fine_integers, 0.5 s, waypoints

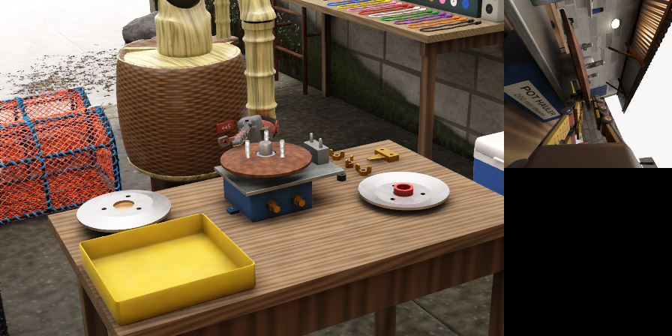R 555 -235 109, 61 -78 15, -25 -1 97, 18. Base. Camera 1846 -1271 727, -71 59 -37, 65 76 -4
55537,-23507,10895,14222,3331,7161,1802,0,0,0

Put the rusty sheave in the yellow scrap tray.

55749,-23658,11043,14161,3284,7194,13,4,0,0
